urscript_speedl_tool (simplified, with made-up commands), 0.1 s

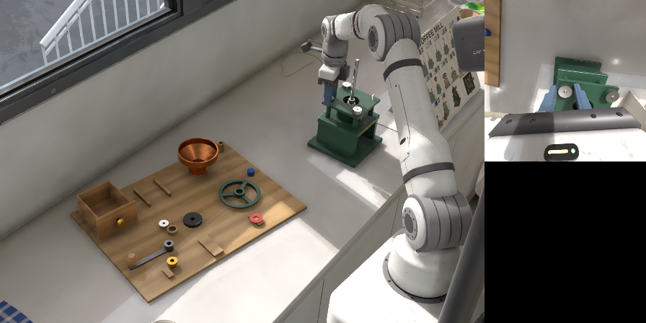R 275 1055 1579, 2 100 0, 44 -1 90, 34. Base. Camera 1233, 1 64 77, 100 -2 0

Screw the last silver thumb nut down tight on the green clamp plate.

speedl(in_tool([-0.009, -0.004, -0.039, 0.01, 0.00, 0.17]), a=5)
rq_move(163)
set_base([0.000, 0.000, 0.00])
